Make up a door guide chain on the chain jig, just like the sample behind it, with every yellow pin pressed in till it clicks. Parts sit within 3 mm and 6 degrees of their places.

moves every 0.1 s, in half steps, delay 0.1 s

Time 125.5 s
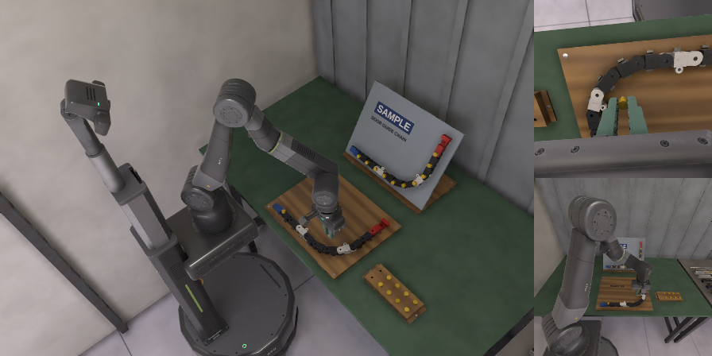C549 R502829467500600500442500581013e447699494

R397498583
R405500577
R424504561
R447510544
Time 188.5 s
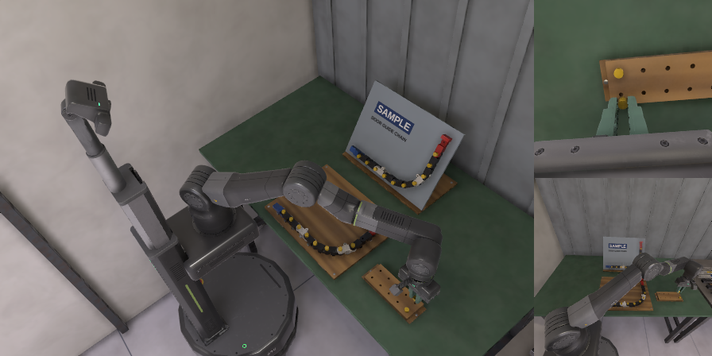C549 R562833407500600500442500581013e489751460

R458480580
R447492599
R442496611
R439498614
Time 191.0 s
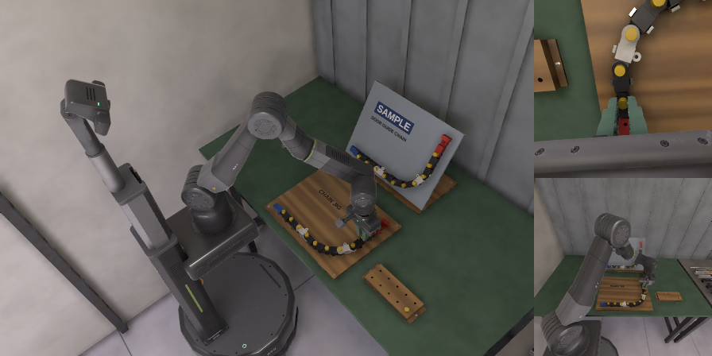C549 R532837465500600500441500581013e470714492

R497524500
hold
R499514502
hold
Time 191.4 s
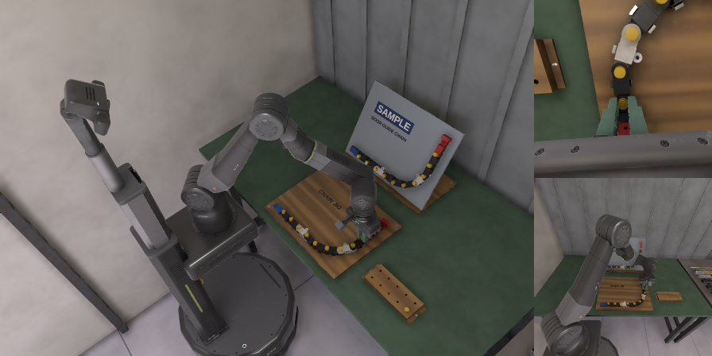C549 R532838465500600500441500581013e471715491

hold
R497506500500500500510
R497498500500500500513
hold
R499496502
hold
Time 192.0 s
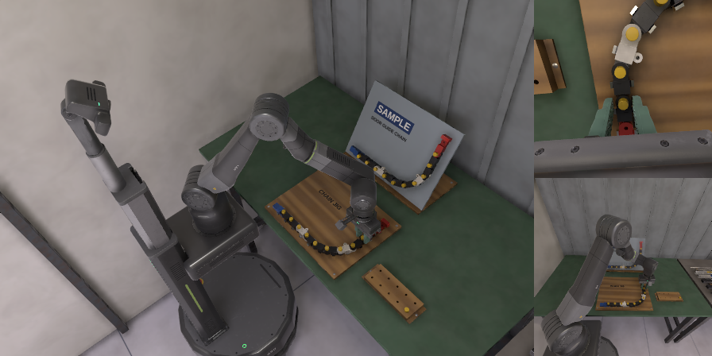C549 R532838465500600500441500581026e471715491

hold
R497498500
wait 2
R497488500
R498478499
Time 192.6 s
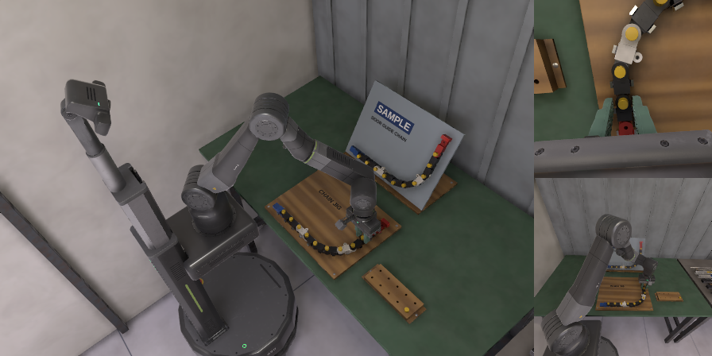C549 R532838465500600500441500581026e470714491

R501470493
R506470481
R514480456
R522492432
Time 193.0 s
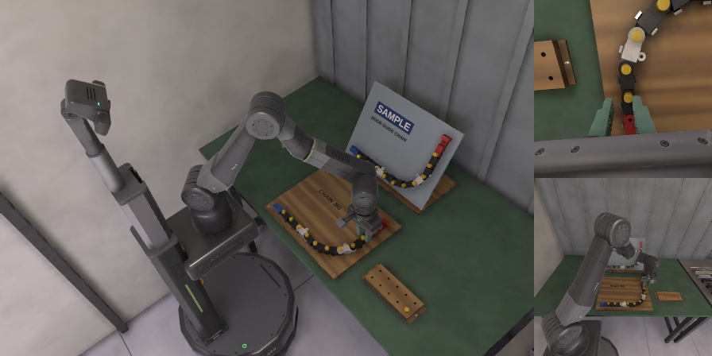C549 R533832462500600500441500581026e468713491

R531498408
R538498391
R541498382
R540498379
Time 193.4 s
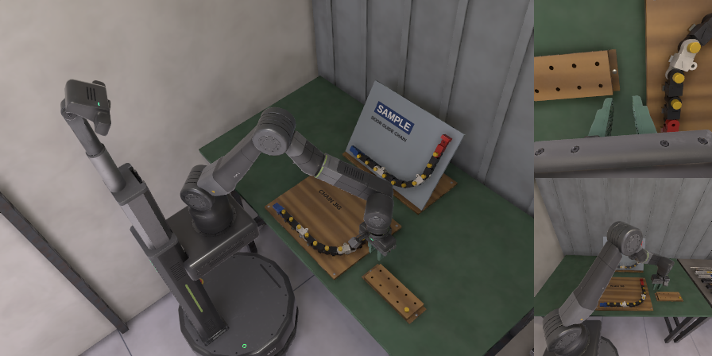C549 R540832441500600500441500581026e473719481

R540498379
R542500380
R538500391
R532500404
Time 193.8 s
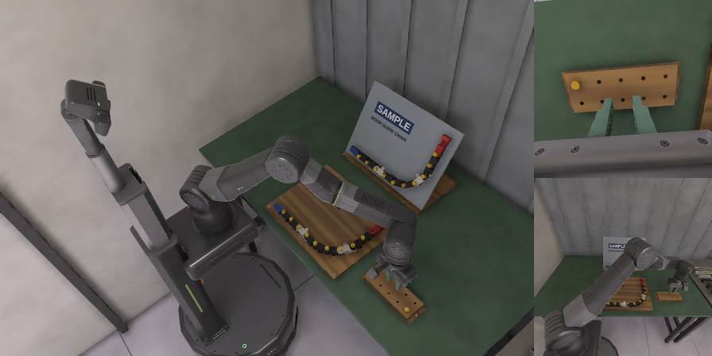C549 R550832416499600501441499581026e481733467

R524508426
R517518449
R508530475
R502536491
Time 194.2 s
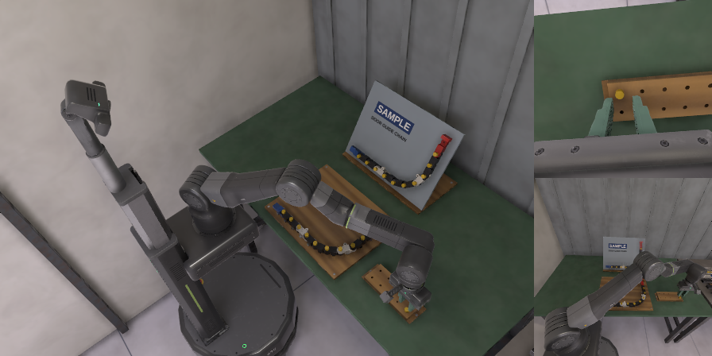C549 R555836401500600500441499581026e486749457

R498530499
R497520500
hold
hold
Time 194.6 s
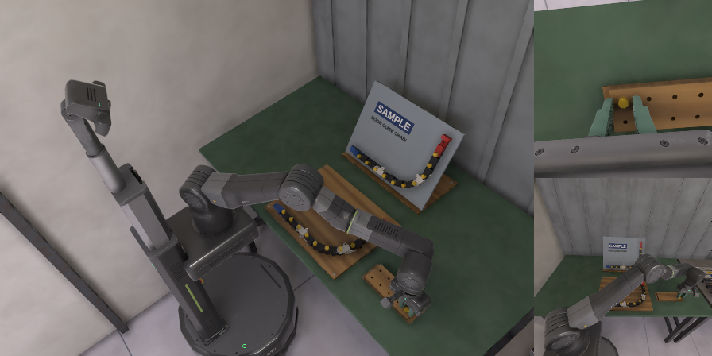C549 R555841401500600500441500581026e487751456

R499498502
hold
R499498502500500500481
hold
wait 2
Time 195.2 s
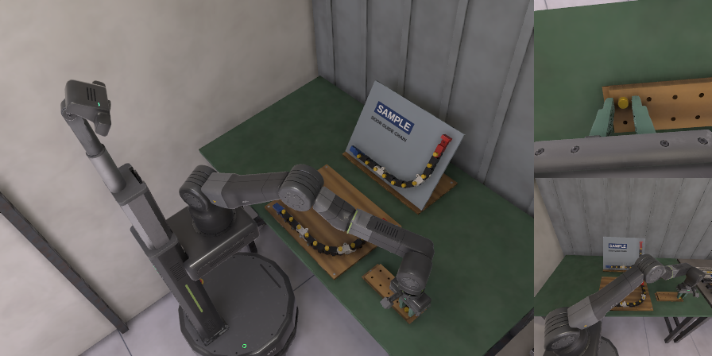C549 R555841401500600500441500581013e487751456

hold
hold
R497488500
R496474502
R496454507
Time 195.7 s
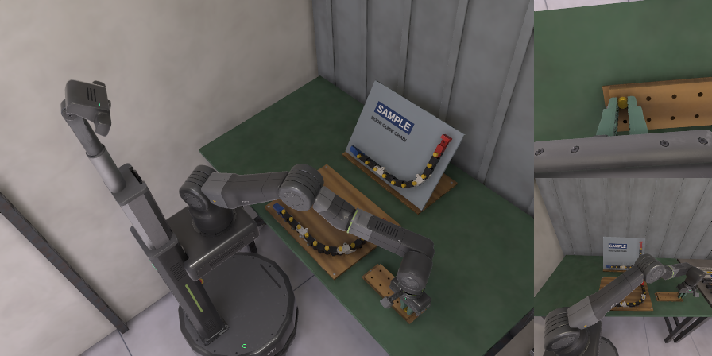C549 R555839401500600500441500581013e487750456

R496442517
R490450542
R484466568
R479484598
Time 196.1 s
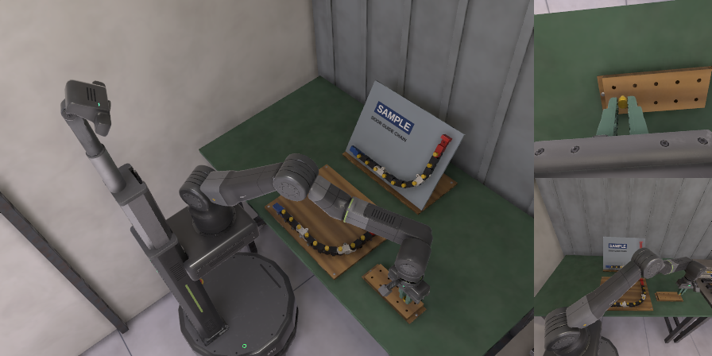C549 R554829409500600500441500581013e483740462

R475494618
R473498630
R470498633
R469498634
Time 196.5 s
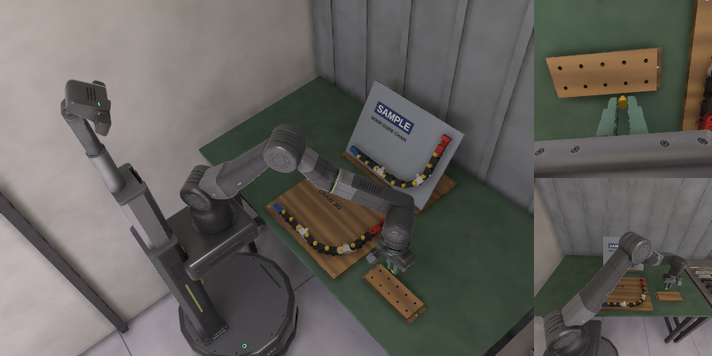C549 R548829436500600500441500581013e478725477

R470498633
R473498627
R475498615
R480504591
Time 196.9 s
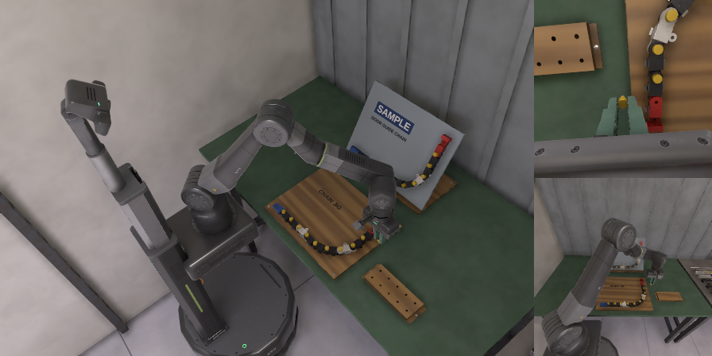C549 R542829462500600500441500581013e472716491

R484510565
R490514536
R495514515
R497510503
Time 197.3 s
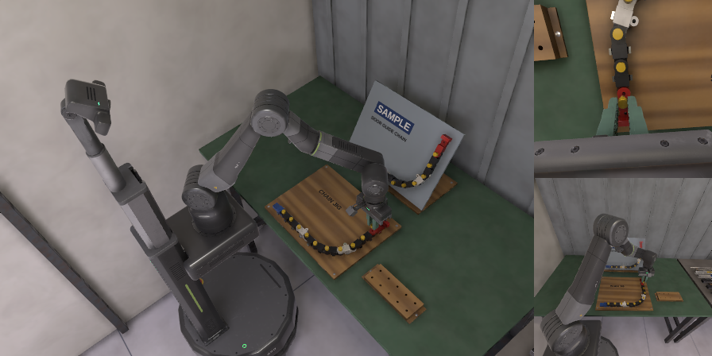C549 R541831471500600500441500581013e471715495

R497502500
hold
hold
R497504500
R499510502
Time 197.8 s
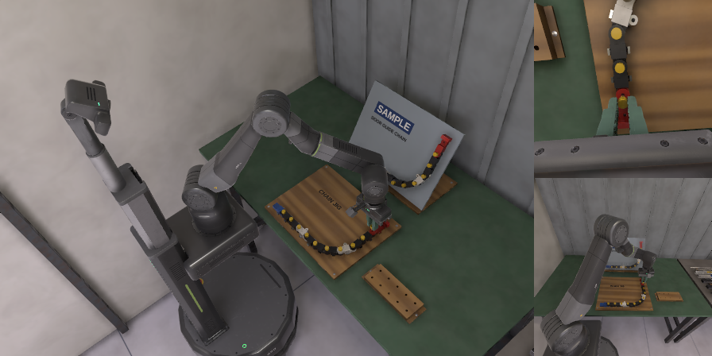C549 R540832472500600500441500581013e472716495

R499512502
R499510502
R497510500
R497510500
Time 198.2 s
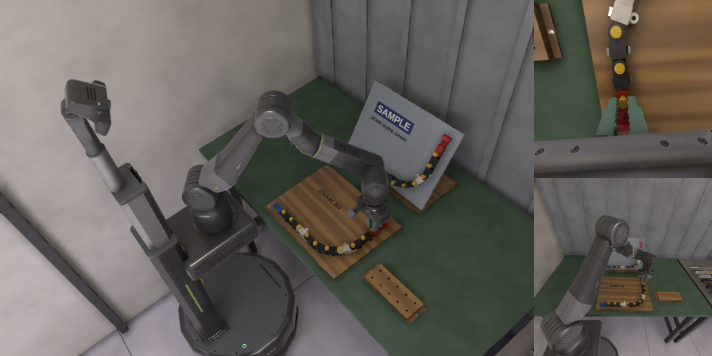C549 R541835472500600500441500581013e473717495

R497514500
R497520500
R497522500
R497524500
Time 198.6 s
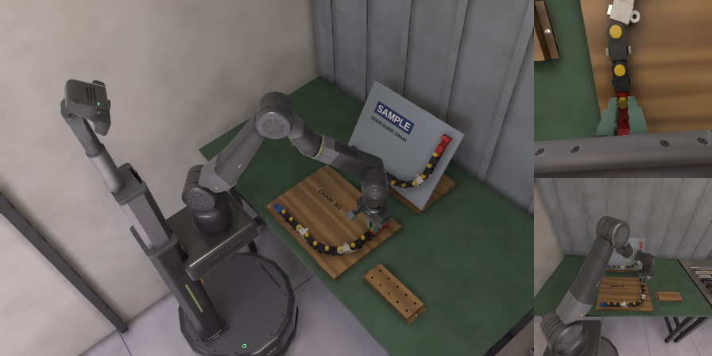C549 R541837472500600500441500581013e475718495

R497520500
hold
hold
R496506502500500500510
R496498502500500500513
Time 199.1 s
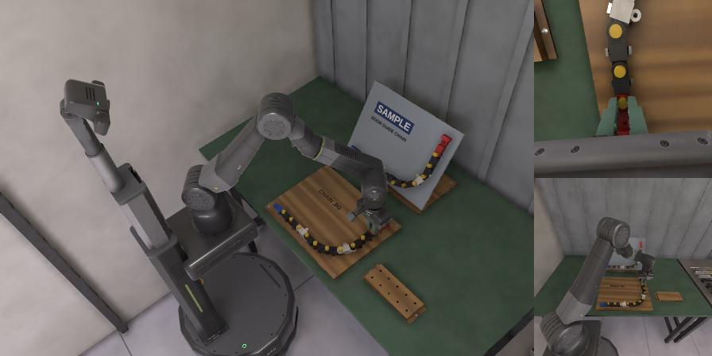C549 R541838472500600500441500581013e475718495

hold
R497496500
hold
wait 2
R497488500
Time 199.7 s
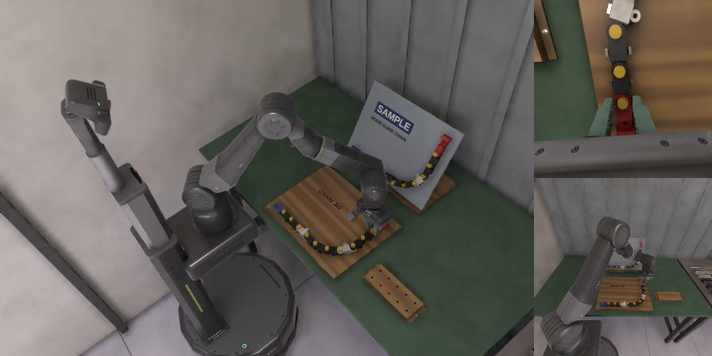C549 R541838472500600500441500581026e475718495

R497476500
R497458500
R497442500500500500534
R499426502
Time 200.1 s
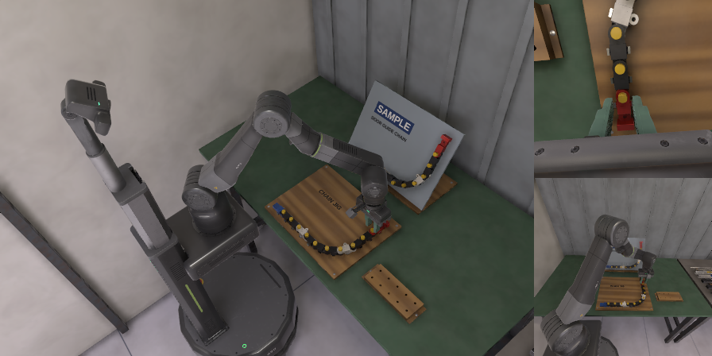C549 R540832472500600500441500581026e472716495

R499420502
R497422500
R497432500
R497452500
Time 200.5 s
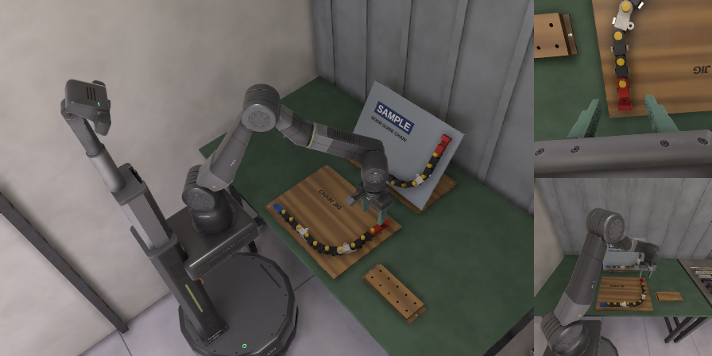C549 R541816472500600500441500581060e465710496

R497470500
R497486500
hold
hold
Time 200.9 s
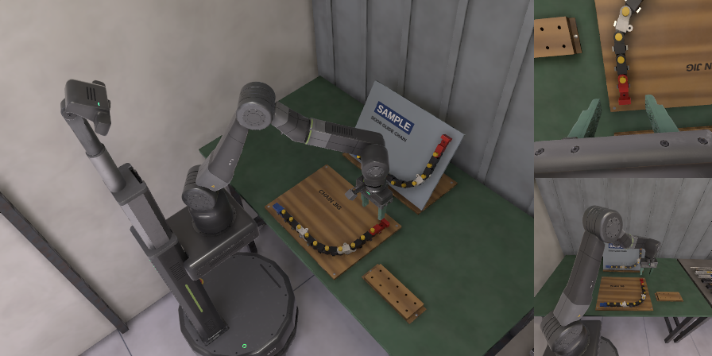C549 R540811472500600500441500581060e462708496

hold
hold
hold
hold
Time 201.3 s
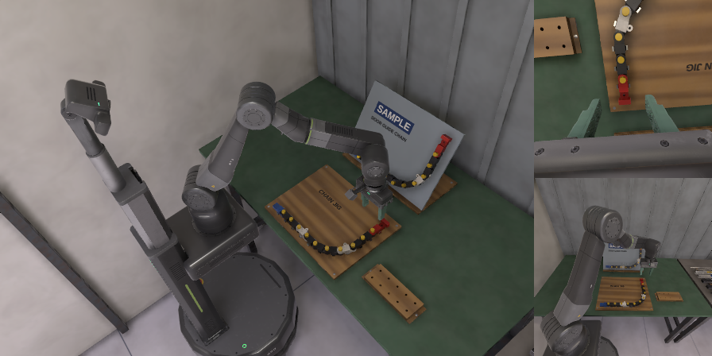C549 R541811472500600500441500581060e462708496

hold
hold
hold
hold
